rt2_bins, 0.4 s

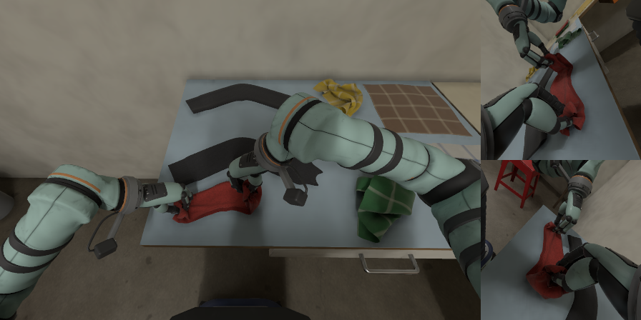R 418 -16 192, -3 -15 -99, 27 95 -15, 0, tips 14 37 103, 19 47 105, 4 45 103. L 396 130 143, 7 -13 -99, -46 88 -14, 1, tips 13 -29 105, 17 -42 105, 7 -42 105. Base. Head 0 38. Camera 226 0 568, 58 0 -82, 0 -100 0

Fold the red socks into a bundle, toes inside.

0 130 145 124 113 133 142 255 128 128 128 128 128 128 128 128 128 128 128 128 122 126 128 255 128 128 128 128 128 128 128 128 128 128 128 128 128 128
